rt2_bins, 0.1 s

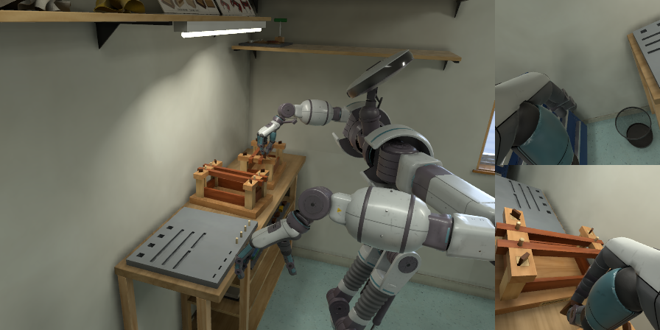R 419 -567 238, 7 4 -100, 91 41 8, 0, tips 22 48 153, 24 71 155, 9 56 78. L 478 497 266, 0 0 -100, -100 0 0, 119, tips 22 14 152, 30 -130 154, 6 -130 154. Base. Camera 563 1358 920, -2 -93 -37, -100 2 2

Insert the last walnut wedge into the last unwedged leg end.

0 121 114 125 128 128 125 255 128 128 128 128 128 128 128 128 128 128 128 128 128 128 128 0 128 128 128 128 128 128 128 128 128 128 128 128
